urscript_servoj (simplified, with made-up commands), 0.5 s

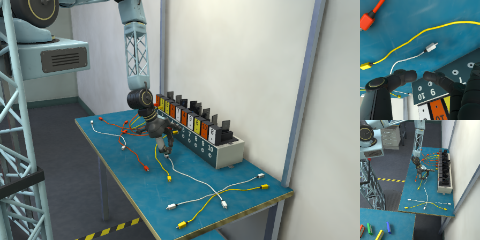R joints -15 78 -17 120 11 -37 -22, 581 -108 873, 39 -30 -87, 85 48 22, 13, tips 0 -19 158, 30 125 157, 0 17 160, -30 124 157. Torso joints 842. Camera -370 -868 1493, 74 56 -37, 61 -79 4
servoj([-0.2630, 1.3535, -0.2882, 2.1012, 0.1902, -0.6466, -0.3895])
rq_move(234)
set_thumb([0.000, -0.019, 0.158])
set_index([0.030, 0.125, 0.157])
set_middle([0.000, 0.017, 0.160])
set_ring([-0.030, 0.124, 0.157])
set_torso([0.842])

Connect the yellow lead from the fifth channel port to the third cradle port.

servoj([-0.2263, 1.3343, -0.2755, 2.0844, 0.3853, -0.4480, -0.2786])
rq_move(233)
set_index([0.030, 0.124, 0.157])
